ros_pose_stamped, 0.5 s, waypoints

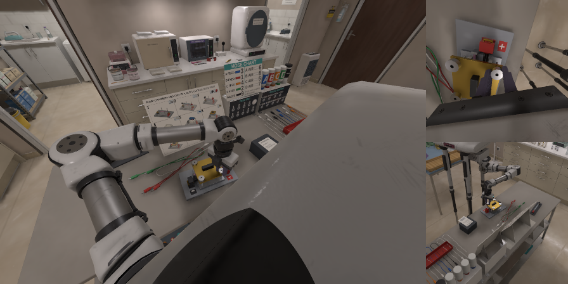R 459 -319 90, 0 0 -100, -99 -10 0, 23. Base. Camera 230 -56 592, 53 -49 -69, -68 -73 0
pose: {position: {x: 0.4588, y: -0.3190, z: 0.0904}, orientation: {x: -0.742, y: 0.670, z: 0.000, w: 0.000}}
gripper: {position: 0.0234}
base: {forward: 0.0000, left: 0.0000, turn_left: 0.000}

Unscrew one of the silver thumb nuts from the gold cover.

pose: {position: {x: 0.4594, y: -0.3197, z: 0.0904}, orientation: {x: -0.990, y: 0.138, z: 0.000, w: 0.000}}
gripper: {position: 0.0116}
base: {forward: 0.0001, left: 0.0000, turn_left: 0.000}
